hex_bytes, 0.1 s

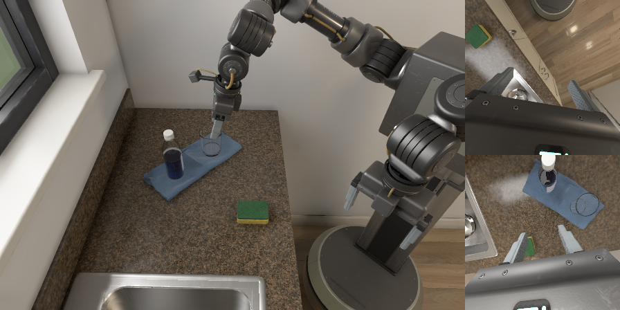R -44 592 688, -24 97 0, 2 0 100, 62. L 285 542 348, 0 100 0, 69 0 -72, 110. Camera 850, 0 72 70, 100 -1 0

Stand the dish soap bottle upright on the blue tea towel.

done
